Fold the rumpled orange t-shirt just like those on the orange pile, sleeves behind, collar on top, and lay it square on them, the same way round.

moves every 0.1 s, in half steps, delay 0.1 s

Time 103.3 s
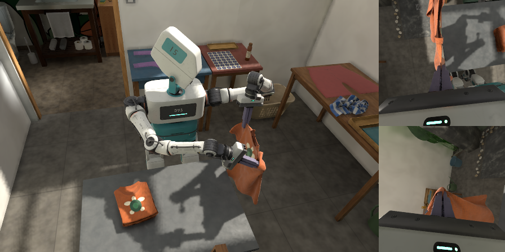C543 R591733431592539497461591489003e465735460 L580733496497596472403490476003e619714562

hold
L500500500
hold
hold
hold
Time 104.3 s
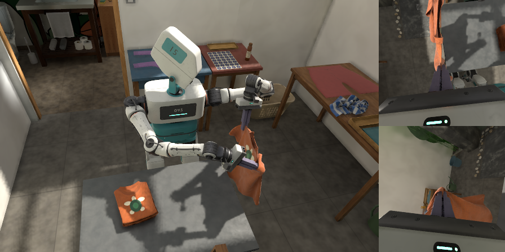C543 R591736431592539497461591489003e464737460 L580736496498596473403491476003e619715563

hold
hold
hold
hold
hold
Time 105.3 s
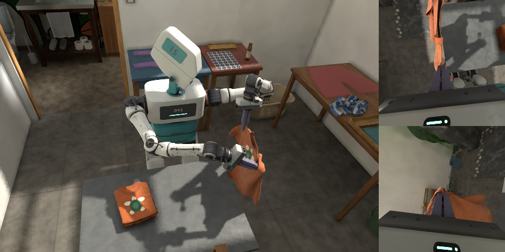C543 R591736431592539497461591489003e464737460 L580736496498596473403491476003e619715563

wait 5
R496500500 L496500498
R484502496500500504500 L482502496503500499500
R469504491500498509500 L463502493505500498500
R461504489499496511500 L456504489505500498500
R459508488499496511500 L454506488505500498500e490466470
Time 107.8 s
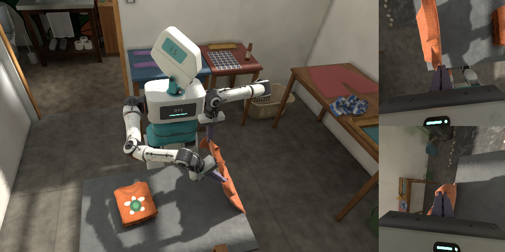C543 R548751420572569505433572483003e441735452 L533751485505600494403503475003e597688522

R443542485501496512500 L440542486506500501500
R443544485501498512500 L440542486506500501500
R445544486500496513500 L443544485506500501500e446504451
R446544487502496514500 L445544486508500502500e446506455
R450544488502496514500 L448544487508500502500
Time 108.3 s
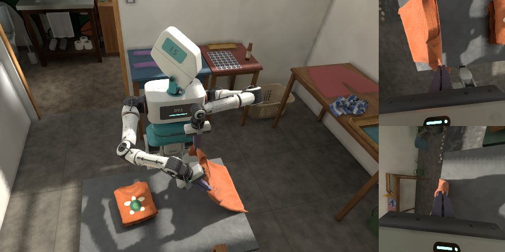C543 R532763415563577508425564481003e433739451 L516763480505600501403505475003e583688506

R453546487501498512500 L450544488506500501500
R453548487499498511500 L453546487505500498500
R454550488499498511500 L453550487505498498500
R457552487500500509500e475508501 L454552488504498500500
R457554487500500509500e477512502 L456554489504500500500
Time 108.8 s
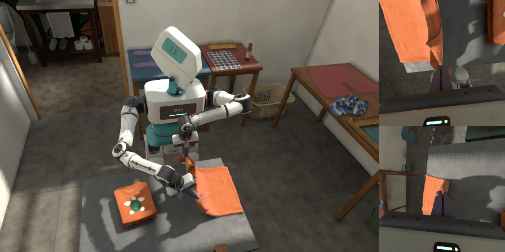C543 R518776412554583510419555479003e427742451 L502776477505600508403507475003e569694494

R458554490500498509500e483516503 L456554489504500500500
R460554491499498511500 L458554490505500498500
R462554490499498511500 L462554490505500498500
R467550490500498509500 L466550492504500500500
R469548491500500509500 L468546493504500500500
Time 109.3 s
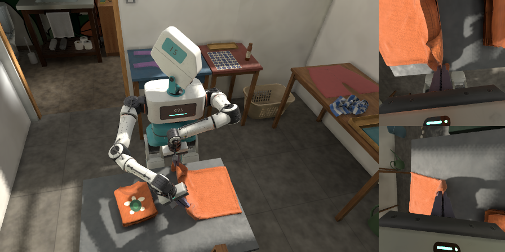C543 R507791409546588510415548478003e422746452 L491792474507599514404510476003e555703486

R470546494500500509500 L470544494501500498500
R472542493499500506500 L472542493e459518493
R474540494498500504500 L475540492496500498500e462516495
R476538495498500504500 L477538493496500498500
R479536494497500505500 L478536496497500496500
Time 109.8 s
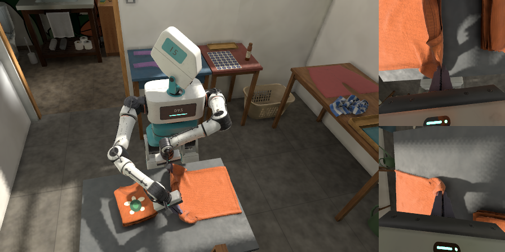C543 R499803407541591510412542477003e419751453 L483804472508599515404512476003e544711483

R480536495499500506500 L479534496497500496500
R482534496500500504500 L482534496496500498500
R485530495498500504500 L485530495496500498500
R490518497 L492518498
R496506500 L497506501498500499500
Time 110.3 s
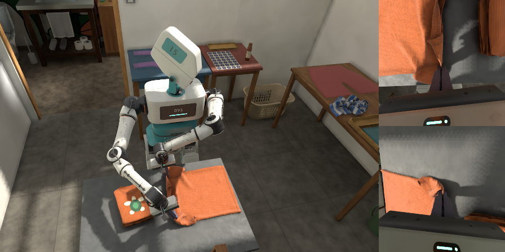C543 R494813405537592509410538477003e418754454 L477813470511599512404514476003e536717481

R500500500
L500498500
hold
hold
hold
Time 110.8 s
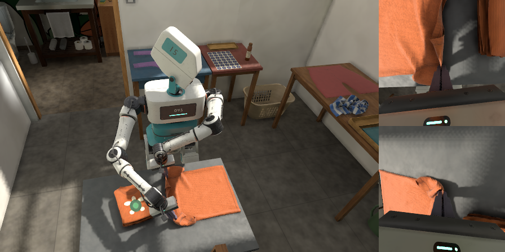C543 R493814405537593509410538477003e418754454 L477814470511599511404514476003e535717482

hold
hold
R498504499500500500523 L498506499501500498528
R496508498 L496510498
R498508499 Le501512498
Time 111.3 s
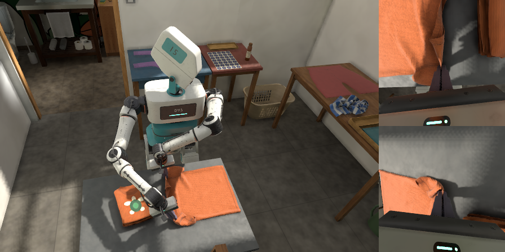C543 R493814405537593509410538477003e418754454 L477815470512599512404514476003e535718481

hold
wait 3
L500500500
hold
hold
Le505512498
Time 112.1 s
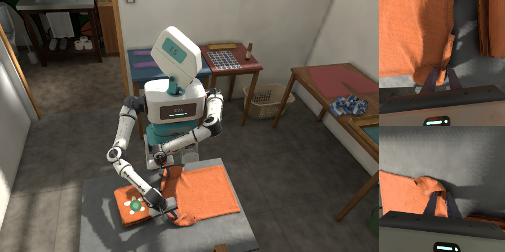C543 R493815405537593509410538477026e418754455 L476815470512599512404514476031e535719481

Le516534495
Le523548494
Le521558495
Le520560496
R497500501 L498500499e511552501
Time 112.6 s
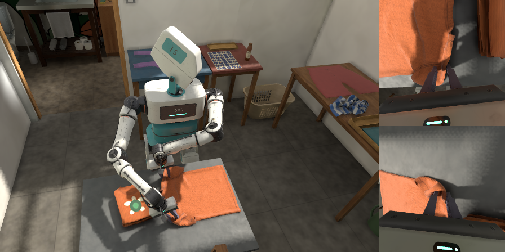C543 R493815405537593509410538477026e418754455 L476815470512599512404514476031e539729480

R492496498 L490498497498500499500e499536502
R487490496 L484494496e486512502
R486484497 L479486496496500500500e484494501
R486480497 L483482498
R487478498 L487478498496502498500
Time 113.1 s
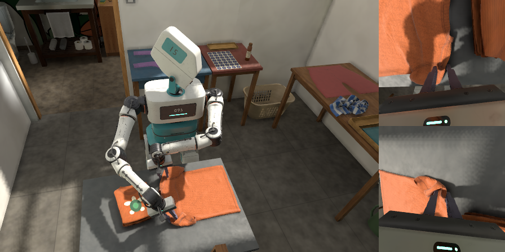C543 R491813405537593509410538477026e416754455 L473814469512599510404514475031e537736480

R488474496501500503500 L493474496496502500500
R487466496498500508500e499472493 L495466497496500504500
R488456496496500512503 L496458498496500509500
R487448498497500514500 L496448498493500510500
R487446498497500514504 L496444498492500512500
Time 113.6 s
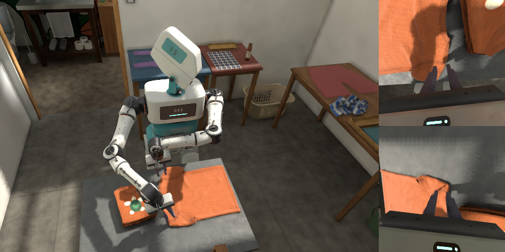C543 R487804404532594508409533476026e415748453 L471805469509599506404510476031e538731480

R488448496497500514500 L496446498492500512500
R490456497497502514500 L499452497496502509500
R492464498498512513500 L508460497497510505500
R492472498500522509503 L517468497499520502503
R494478499501524507500 L530472497500524500500e528482503
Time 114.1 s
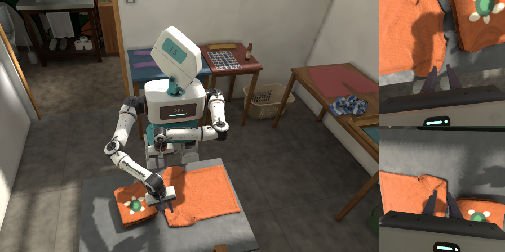C543 R484791403520598504404520479030e418740451 L471791468500600500402500478031e545725480

R496478500502524505500 L545472496501522498505e542478505
R495480502501526507500 L559472494501522498500e556484508
R494482504501526507500 L568474494500522500500
R494482504501524507500 L577476494500522500500
R494482504501524507503 L587478492501522498504
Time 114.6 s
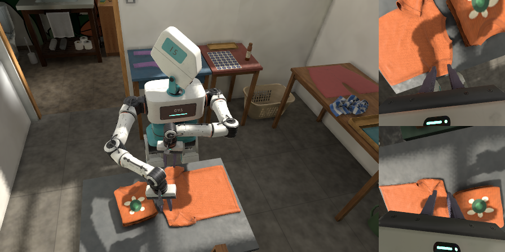C543 R482785403514599501401514504033e418736451 L485783467500600499400500500036e558720482

R496486504501526507500 L590478489501522498500
R496486504504526506505 L593480488501522498500
R496486504504524506500 L595484489501522498500
R494486504501524507506 L596486487501522498504
R494488504501524507500e505484498 L592488486500524500500
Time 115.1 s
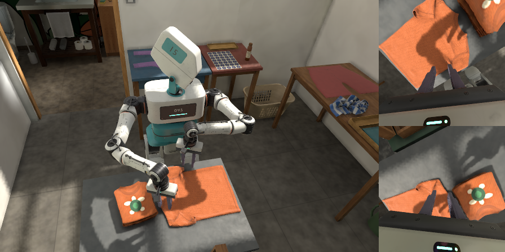C543 R481781404507600500404507528038e420733451 L510777464500600499402500522040e580721490

R493488505501526507500 L588490486500524500500e558502540
R495488506501526507500 L583494486501522498500e550498538
R496490504501524507500 L578496483501522498500
R495490502501524503500 L572498482501524498500
R496488503500526500500 L570500481501528498503
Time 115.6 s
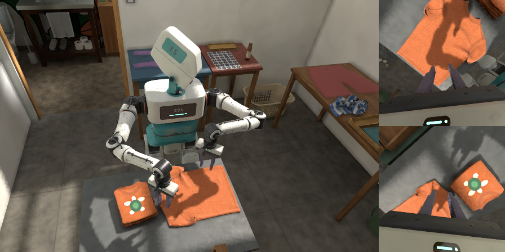C543 R479778406500600500413501550039e422730450 L534775460499600500410500543044e596722501

R496488504500526500500e496488500 L566500479500528500500
R496490504500524500500e496484498 L566500479498528499500
R496490503500524500500e496484500 L567502478498528499500
R496490503500524500500e492482503 L565502477501528498503
R495490502500526500500 L564502474501528498500
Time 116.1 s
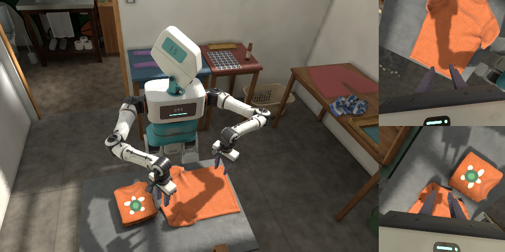C543 R478775407500600500428500569039e420727451 L553775455499600500424500565047e603724509

R496490504500526500500 L565502472498528499500
R496492504502524501500 L565504472498528499500
R496492503502524501500 L564506471498528499500
R498492504500526500500 L563508469500528500500
R498492504500526500500e490486502 L563508469500530500500e497496501
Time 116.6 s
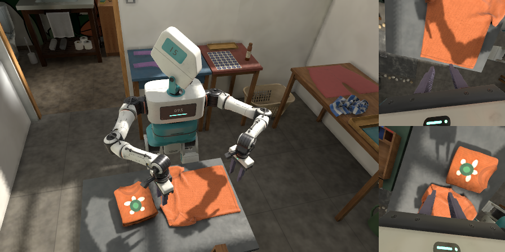C543 R477772407500600500447500585039e419725451 L571776447499600500444500583048e606726512

R496494503500524500500e492478503 L563510469499530497500
R494494504500524500500 L564510467499528497503
R496496504500526500500 L562512466498528499500
R496496503501522498500 L555512467498526499500
R499498502500512500500 L531508482498516499500
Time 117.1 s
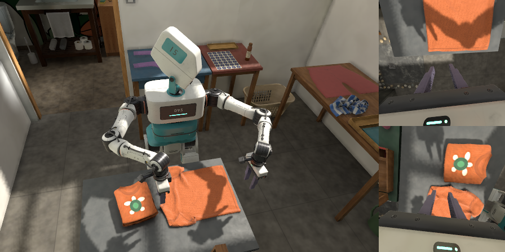C543 R476770408500600500470500595039e417722451 L589779438499600500469500595048e605726510

R500500500500504500500 L510504494
hold
hold
hold
hold
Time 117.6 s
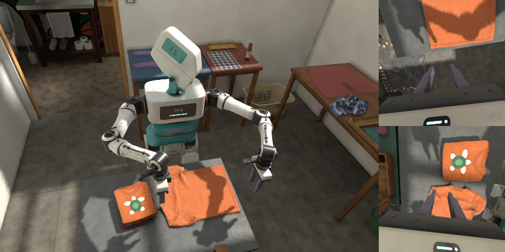C543 R476770409500600500475500597039e417722451 L593780436500600500476500597051e604726509

R527530504 L477522484500500500496
R555560507 L454546466500500500493
R564572505 L446556460
R562566506500500500503 L449552463500500500490
R556560508e543524499 L454546466
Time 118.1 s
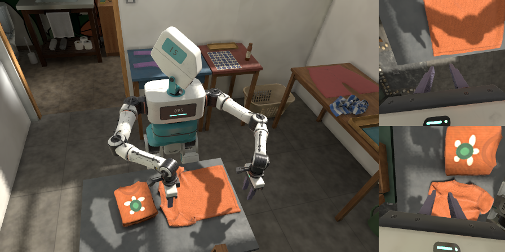C543 R487782410500600500475500597039e424727450 L583790429500600500476500597041e599730504

R552558508e538518501 L458546468500500500497
R547556505 L462544472
R540552504 L466542474498500499497
R533546505 L472538479
R527544504 L477536484500500500497e476512486
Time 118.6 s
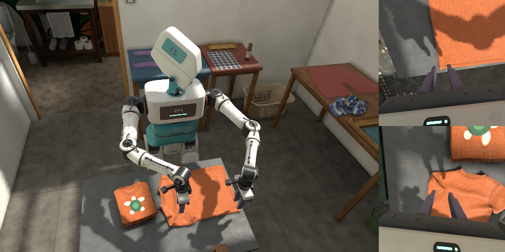C543 R500798412500600500475500597042e435734451 L573802421500600500476500597035e589735495

R520540501 L486532488e481508488
R512536499 L490530493e489508495
R504534500 L495528497
R502530501 L499526497
R500528500 L500524500
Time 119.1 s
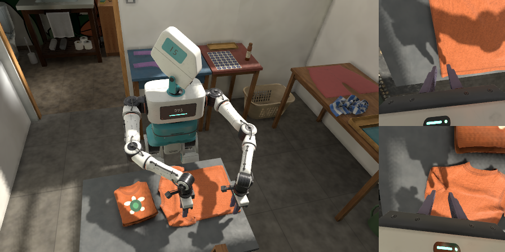C543 R504808412500600500475500597042e440739452 L570811419500600500476500597032e585738492

R500528500 L500524500
R500524500 L500522500
R500520500 L500518500
R500518500 L502516501
R500516500 L502514501
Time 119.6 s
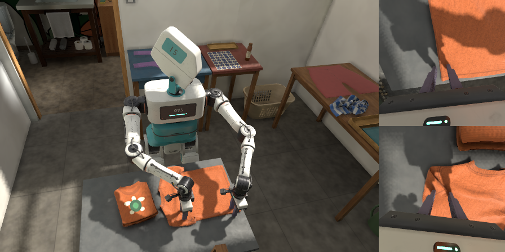C543 R504815412500600500475500597042e440743452 L570816419500600500476500597032e584741492

L500510500
hold
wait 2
R500502500
R500502500500500500490 L502508501500500500490
R500502504500500500490 L501508503
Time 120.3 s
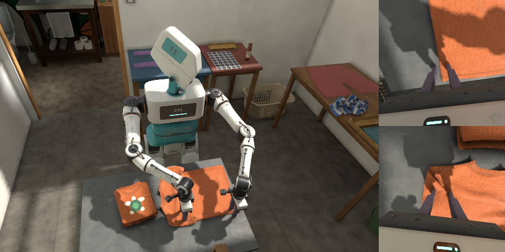C543 R504816412500600500475500597042e440744453 L570817419500600500476500597032e583742492

R498502508500500500490 L499508506498500499482
R497502510 L498508508
R497502510502500501490 L500506509500500500481
R497502510502500501490 L500506509
R497502510502500501490 L500506509
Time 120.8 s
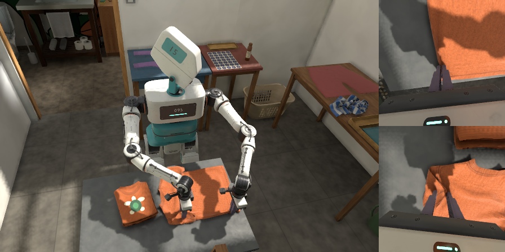C543 R503816414500600499475501597032e438744452 L569817420500600500476500597002e585742493

R497502510500500500490 L499506511
R497502510500500500490 L499506511
R497502505502500501490
R499502502502500501490
R502502501500500500494
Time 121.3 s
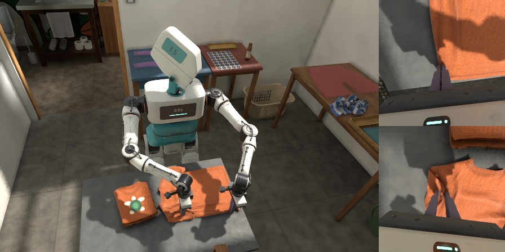C543 R502816417500600499475500597012e436744452 L569817422500600499476501597002e587742495

R502502501500500500494
R500502500501500498494
hold
hold
hold
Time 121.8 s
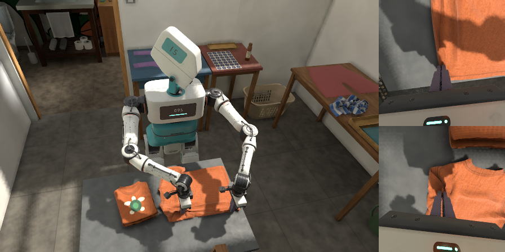C543 R502816417501600500475500597005e436744452 L569817422500600500476500597002e587742495

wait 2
R500492500 L498498504
R500482500 L500490504
R499476502 L500482504
R499472502 L500478504
R500474500 L498480504
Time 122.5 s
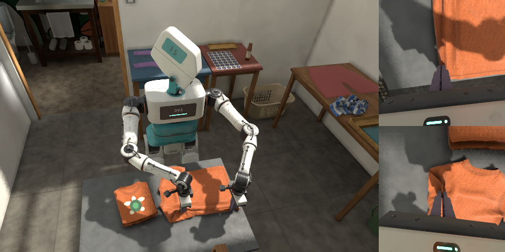C543 R502812417501600500475500597005e435743452 L569814423500600500476500597002e588741495

R499480502 L499484502
R499488502 L500490500
hold
hold
hold
R500500500500500500508
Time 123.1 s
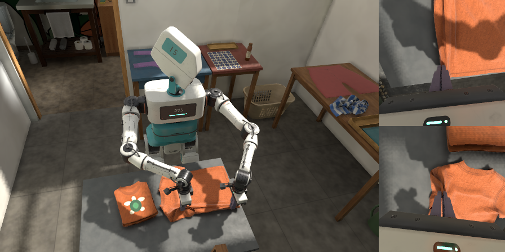C543 R502809417501600500475500597005e435741451 L569811423500600500476500597002e589740495

hold
hold
hold
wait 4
R500500500500500500493
R500500500500500500493
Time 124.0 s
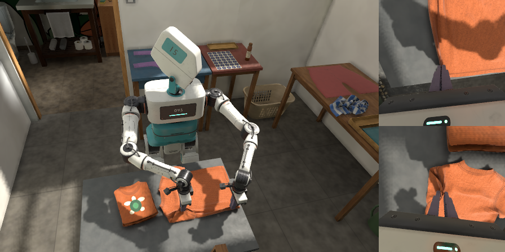C543 R502809417501600500475500597013e435741451 L569811423500600500476500597002e589740495

R500500500500500500493
R500500500500500500495
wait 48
R498492504 L498498504
R496484507e493484496 L498494508502500501500
R496476509e493484496 L496492512504500502500
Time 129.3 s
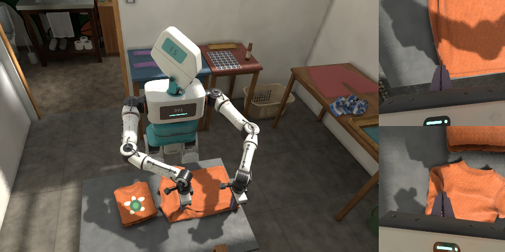C543 R502808418500600500475500597003e434741451 L569811423500600500476500597002e589740496

R495474511e490484497 L498492513504500502500
R494472513e490486497 L497492514504500500500
R494468513 L496490516504500500500
R493468514 L495490515504500502500
R493468514 L496492513504500502500
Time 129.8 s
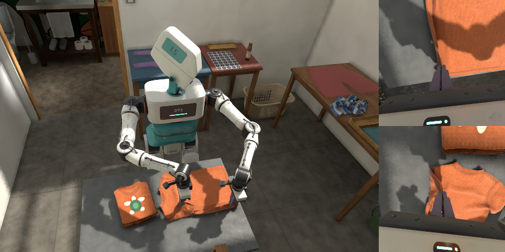C543 R501800421501600500475501597003e431737451 L568809427499600504476496597002e591739496

R494470513 L497492514506500501500
R495472511 L497492514
R495478511 L496492512504500502500
R496482507 L498494508504500502500
R498488504 L500496504
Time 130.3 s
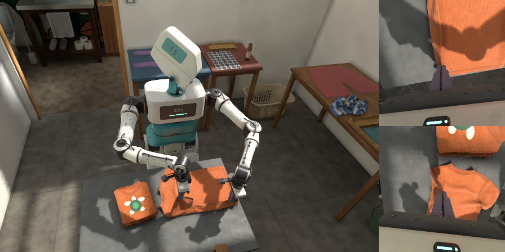C543 R499793424501600500475501597003e428733450 L567806431498600507476493597002e592738497

R499496502
L500500500
hold
hold
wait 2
R498486490 L499498502498500499500
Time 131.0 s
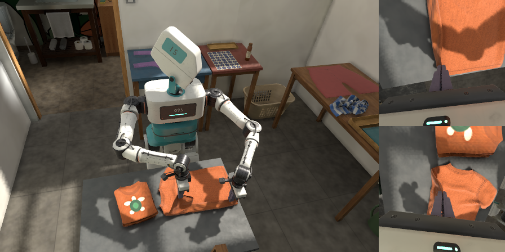C543 R499791425500600500475500597003e428733450 L567806431498600508476492597002e592738497

R496472482 L497494505494500499500
R494468486 L499492506492500498500
R494474490 L498494508492500498500
R493482492 L498498508494500499500
R493490496 L497500510494500499500
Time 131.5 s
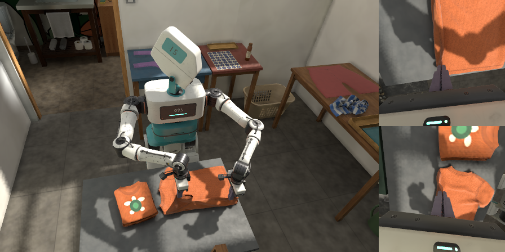C543 R497785421501600500475500597003e429730450 L566805433499600502476498597002e595738500

R493496501494500499500 L497500510492500498500e520494519
R494498508487500498500 L499500511490500497500
R494502517486500497500 L498500513488500496500
R491506527486500497500e463500502 L496502513488500496500
R489512535486500497500e458500504 L494504517490500497500
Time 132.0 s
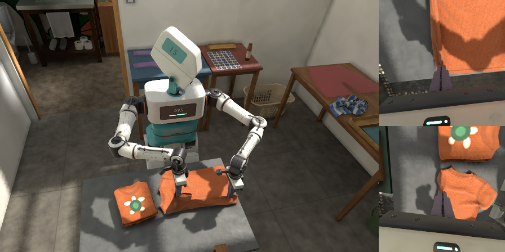C543 R495784424502600491475509596003e424730450 L566805436502600493476508597002e601737506

R490512538487500496500 L496504516489500499500
R495508524 L499504511
R498502508 L498500504498500499500
L498502499
R498500499500500500500
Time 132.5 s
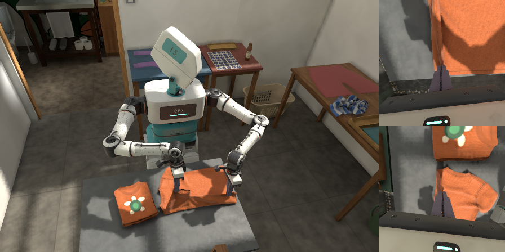C543 R494786430505598483475517595003e417730451 L565806439503599487476514596002e605738510

R500500500
hold
hold
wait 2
R497504514496500500500 L500502504494500499500
R495510529492500498500 L500504509487500498500
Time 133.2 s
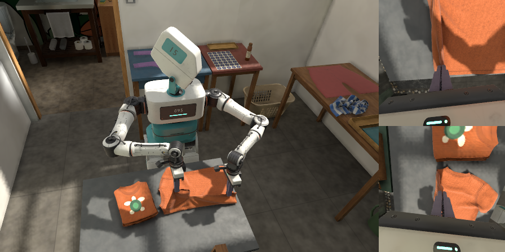C543 R494786430505598483475517595003e417730451 L565806439503599487476514596002e604738510

R493514532490500497500 L498504513486500497500
R493516528492500498500 L499504511487500496500
R495518529492500498500 L499506511487500496500
R495520529492500498500 L497506510486500497500
R494522526492500498500 L498506508487500498500
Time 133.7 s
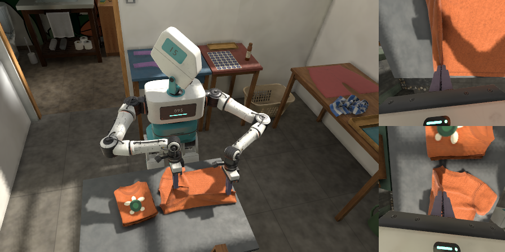C543 R492790438506597475476526594003e413732451 L564807441506596475476526594002e609739516

R495524524492500498500 L498506508488500496500
R495526524492500498500 L498508508487500496500
R494528526492500498500 L497510510486500497500
R495532524492500498500 L497510510486500497500
R496534522492500498500 L498510508484500496500
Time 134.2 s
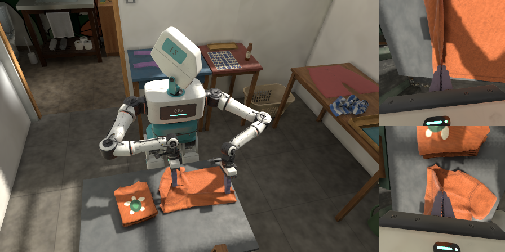C543 R490797445508594467476534591003e411736452 L564809444509592462477539589002e611741521

R496534518492500498500 L499510506484500496500
R497530514492500498500 L497510505487500496500e505504512
R498528513494500499500 L498508504488500496500
R499526511496500498500 L498508504492500498500
R500524509496500498500 L500510504494500499500
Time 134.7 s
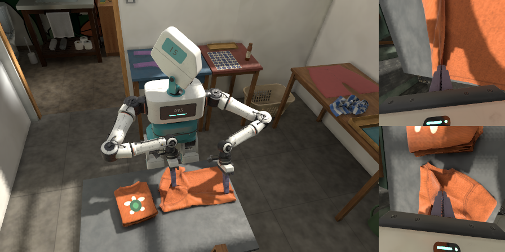C543 R489806450510591460477541588003e412742453 L563811446512586450479551583002e613743525

R499524506 L499508502492500498500
R500522504498500499500 L499508502492500498500
R499518502496500498500 L500508500492500498500
R500510500
hold
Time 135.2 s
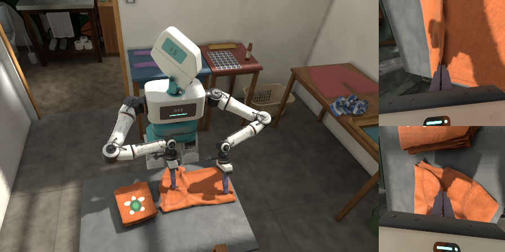C543 R489812451511590458478544587003e412746453 L563814446514582444480557579002e613746527

R500500500
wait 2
R500502500 L500500504
R501506498 L497502510498500499500
R503508499 L498504513
R503506499 L499502511498500499500
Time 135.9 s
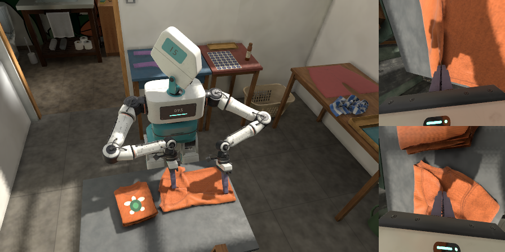C543 R489813451511590457478544587003e412746453 L563814447514581444480558579002e614746528

L499500506498500499500
R500502500 L499500502
hold
hold
R500498500500500500513 L500500500500500500514
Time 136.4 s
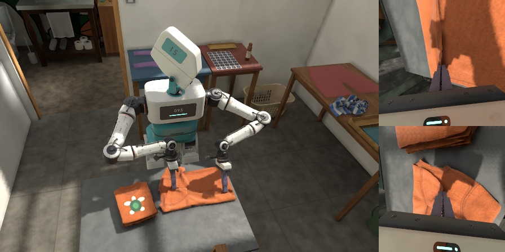C543 R490814451511590457478544587003e412747453 L563815449514581443480559578002e614746529

L500498500
hold
hold
L500502500
hold
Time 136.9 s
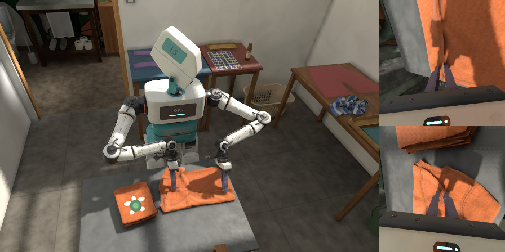C543 R490814451511590457478544587016e412747453 L562814449514581443480559578016e614746529

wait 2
R498494508502500501500 L498498508502500501500
R497490514505500503500 L497494514506500501500
R496486518505500503500 L496488516506500501500
R494484517506500501500 L495484515505500503500
R494482517506500501500 L496484518506500501500
